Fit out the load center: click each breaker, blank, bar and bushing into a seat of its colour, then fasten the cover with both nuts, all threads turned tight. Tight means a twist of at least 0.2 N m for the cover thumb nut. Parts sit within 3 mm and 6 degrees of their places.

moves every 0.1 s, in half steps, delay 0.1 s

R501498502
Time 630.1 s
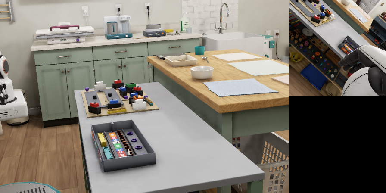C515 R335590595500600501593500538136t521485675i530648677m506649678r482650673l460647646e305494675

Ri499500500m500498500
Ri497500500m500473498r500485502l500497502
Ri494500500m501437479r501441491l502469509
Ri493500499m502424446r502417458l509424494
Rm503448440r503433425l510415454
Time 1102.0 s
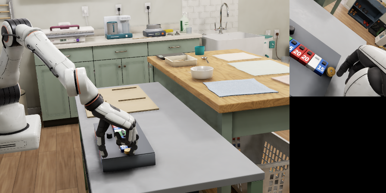C515 R471627546494600500598506520048t522519676i521614678m509562605r486557594l470555585e376526604

R495494532
hold
hold
hold
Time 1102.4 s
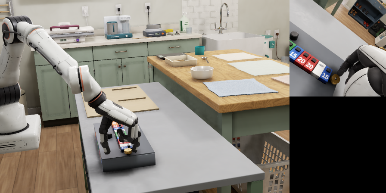C515 R471626551494600499598506520049t522519676i521615678m509562605r486557594l470555585e375524608

R491498494
R484498483
R476498481
R471498484i500497500
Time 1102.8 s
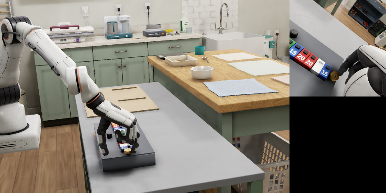C515 R469626548494600500598506520050t522519676i521617678m509562605r486557594l470555585e375524607

R469498494
R465498505i501493500
R467498514i502492501
R473498515i503493501
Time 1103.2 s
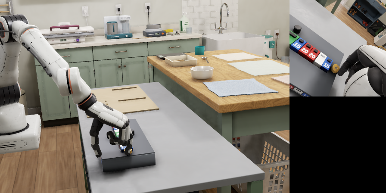C515 R463626546495600499598505519049t521518676i519616678m509562605r486557594l470555585e372522607

R489500495
R509500474i502499500
R547498480i500503499
R572500509
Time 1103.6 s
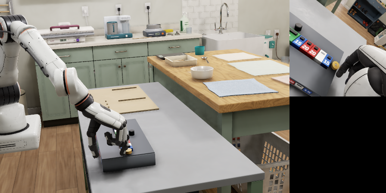C515 R462626544494600500598506520047t522518676i522611678m509562605r486557594l470555585e371523606

R550500536i499503500
R511498544
R490494522
R483496493
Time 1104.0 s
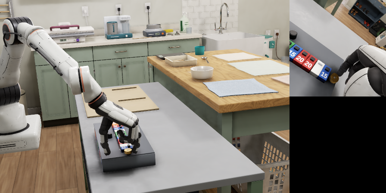C515 R471626550494600500598506520048t522519676i521615678m509562605r486557594l470555585e376525607

R476498481
R471498484
R469498494i501495500
R466498503i501493500
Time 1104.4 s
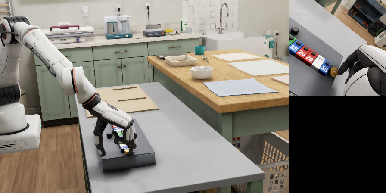C515 R466626546495600499598506520051t522519676i520620678m509562605r486557594l470555585e374524606

R467498514i502492500
R472498517i502493500
R489500495i502497500
R510500472i501500500
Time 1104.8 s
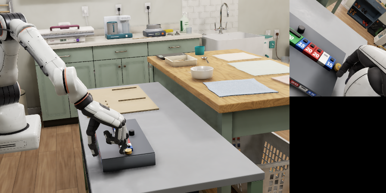C515 R460626548495600499598505519047t522518676i521611678m509562605r486557594l470555585e370521608

R547500480i500503500
R572500509
R553498535
R511498544
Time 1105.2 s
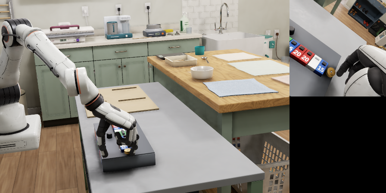C515 R471627546493600500598506520048t522519676i522614678m509562605r486557594l470555585e376526604

R489496524
R483496495
R476498481
R471498484
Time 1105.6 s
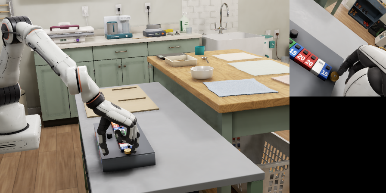C515 R469626548494600499598506520050t522519676i521617678m509562605r486557594l470555585e375524607

R467498493i500495500
R464498503i501493500
R467500514i502492500
R475500516i502493500
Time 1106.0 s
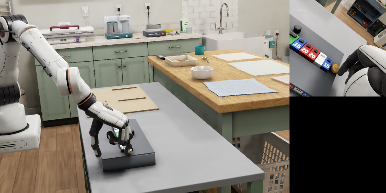C515 R462626546495600499598505519049t521518676i520615678m509562605r486557594l470555585e372522607

R489500495i502497501
R510498472i501500501
R547498480i500503500
R572500509
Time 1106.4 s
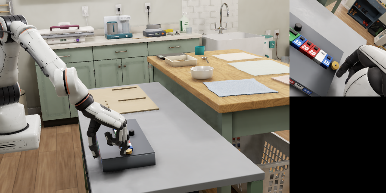C515 R463626544494600500598506520047t522518676i522611678m509562605r486557594l470555585e371523606

R550500536
R512498547i500501500
R495494532
R497496512
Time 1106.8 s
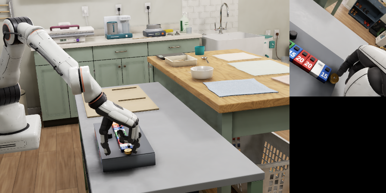C515 R471626551494600500598506520048t522519676i522614678m509562605r486557594l470555585e376525607

hold
hold
R492498492
R484498483
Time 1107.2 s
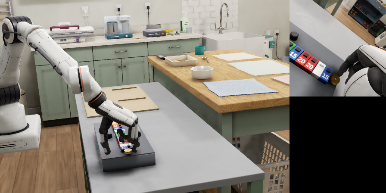C515 R471626551494600500598506520048t522519676i522615678m509562605r486557594l470555585e375524608

R477498479
R471498484
R466498495i500495500
R465498505i501493500
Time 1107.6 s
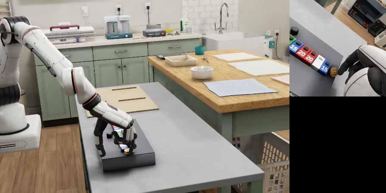C515 R466626546495600500598505520051t522519676i520620678m509562605r486557594l470555585e374524606

R467498514i502492500
R473500515i503491500
R487500494
R506500477i504493500
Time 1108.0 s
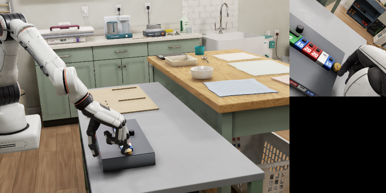C515 R460626547495600499598505519048t522518676i521613678m509562605r486557594l470555585e370521608

R546498482i500502500
R572500509
R552500537i499504500
R513498545
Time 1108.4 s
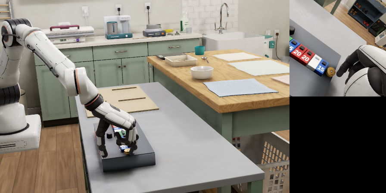C515 R471627546494600500598506520048t522519676i522613678m509562605r486557594l470555585e376526604

R490494522
R483496493
R476498481
R471498484
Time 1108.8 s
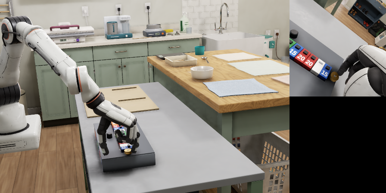C515 R469626548494600499598506520050t522519676i521618678m509562605r486557594l470555585e375524607

R467498493i501496500
R466500503i501493500
R465502513i502490501
R473500515i503493501
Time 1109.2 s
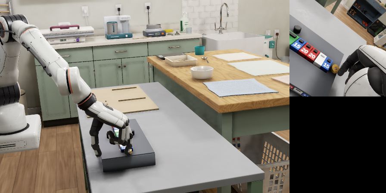C515 R463626546495600499598505519049t521519676i520616678m509562605r486557594l470555585e372522607

R489500495
R509500475i503496500
R546498482i500502500
R572500509i499504500
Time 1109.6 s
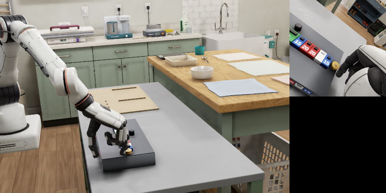C515 R463626544494600500598506520047t522518676i523611678m509562605r486557594l470555585e371523606

R551500535
R513498545
R495494534
hold
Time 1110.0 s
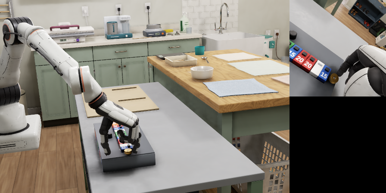C515 R471626551494600500598506520048t522519676i522614678m509562605r486557594l470555585e376525607

hold
R499500502
R503500503501498498500t500501499i500497497
R523500508502486494500t500507492i500492487
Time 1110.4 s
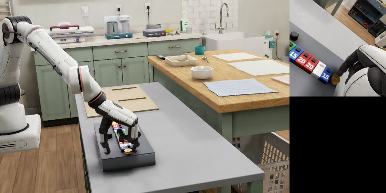C515 R471627551494600500598506520048t522519676i522614678m509562605r486557594l470555585e375524608

R539500510503472490500t501512483i502488479
R529502508502466492500t501508485i502490483
R509500505501470496500t500502492i501497492
R499498502500482500500t501504493i500498498
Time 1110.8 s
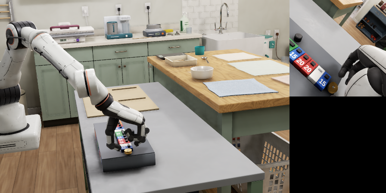C515 R477627552499600500592501539029t523530660i524600657m509562605r486557594l470555585e380529604

R498498501502494501500t501504495i500499500
Rt501503497
Rt500500499i500498500
Rt500502500i500495500
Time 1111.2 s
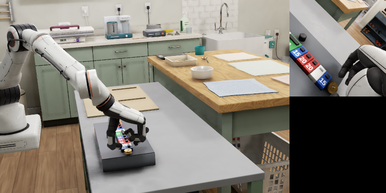C515 R477627552499600501590501544025t524534655i524599656m509562605r486557594l470555585e381531602

Rt500504500
Rt500504499i500498499r500500499
Rt501510497i501493497m500500497r500500497l500501497
Rt501500500i500499500m499500500r500499500l500500499
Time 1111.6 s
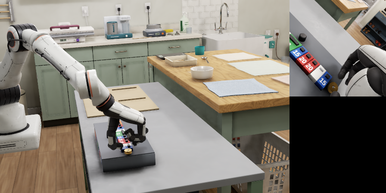C515 R477627552499600501590500544019t524538654i524594656m509562605r486557593l470555585e381531602

Rt501504499i501494499m500500499r500500499l500500499
Rt500498502i500503502m500500502r500500502l500500502
R499500502
R499514502
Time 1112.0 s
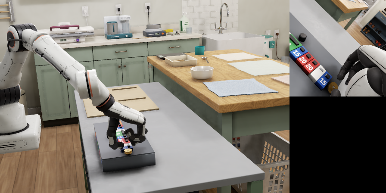C515 R477627552499600501590501544015t525541654i525592656m509562605r486557593l469556584e381531602

R498528501i499501500
R498528501
R500516500t500504500i500497500
R499504502498498499500t500506500i501495500
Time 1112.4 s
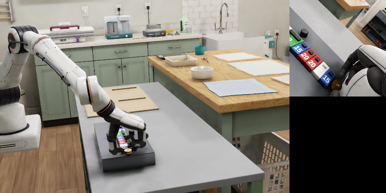C515 R477632552499600501590501544017t524540655i524594657m509562605r486557594l469556585e382532601

R498500501498496499500i501495500
Rt500498500i501495500
Rt500497499i500495500
R499498502500502500500t500502498i500496498m500500499r500500499l501500499
